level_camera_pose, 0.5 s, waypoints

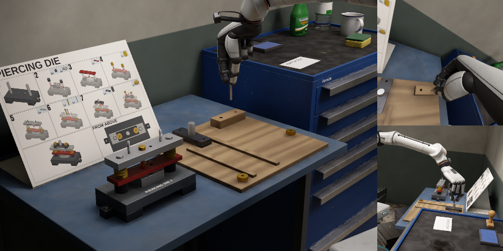R 117 488 1567, 0 100 0, -32 0 95, 1, tips 22 54 176, 34 76 178, 9 77 178, -14 60 83, -31 58 76. Base. Camera 645, 0 38 93, 100 1 0
R529622642500600500468500595001t500500500i500500500m500500500r500500500l500500500 B500500500

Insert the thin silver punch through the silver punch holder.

R509612601501600500471501596000t501507498i499497499m500497499l501500501
